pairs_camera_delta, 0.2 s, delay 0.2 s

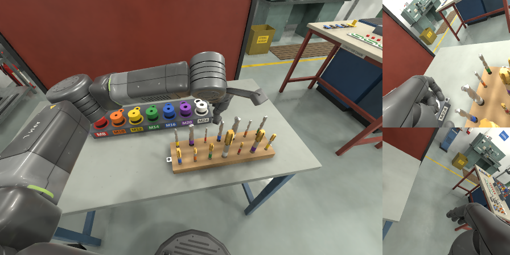R 557 8 217, 1 66 75, 18 -74 65, 96, tips 15 -12 123, 21 106 124, 4 106 125, -13 107 122, -28 104 102. L 98 -40 505, 2 64 77, -47 69 -55, 23, tips 16 -21 107, 17 -74 108, 7 -43 73, -10 -40 65, -22 -39 59. Base. Head 11 46. Camera 527, -1 -66 -75

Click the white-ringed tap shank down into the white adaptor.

R: position x=+0 y=+0 z=-1 | L: position x=+19 y=+36 z=-47 rotation rx=+0.1 ry=+0.1 rz=-0.5 grip=-4 thumb thumb_x=+1 thumb_y=-2 thumb_z=-1 index index_x=+1 index_y=+3 index_z=-1 middle middle_x=-1 middle_y=+0 middle_z=+1 ring ring_x=+0 ring_y=+0 ring_z=+1 little little_x=+0 little_y=+0 little_z=+0
